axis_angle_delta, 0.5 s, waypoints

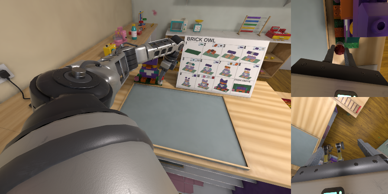R 495 -220 339, 0 0 -100, 0 -100 0, 110. L 473 550 65, -15 22 -96, 85 52 -1, 30. Base. Head 60 43. Camera 81 72 455, 36 63 -68, 87 -50 0

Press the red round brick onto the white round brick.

right position: 0.0 0.0 0.0
left position: 0.0 0.4 -0.4; rotation: 1.00 0.08 -0.05 0.2; gripper: 0.0
base: 0.0 0.0 0.0
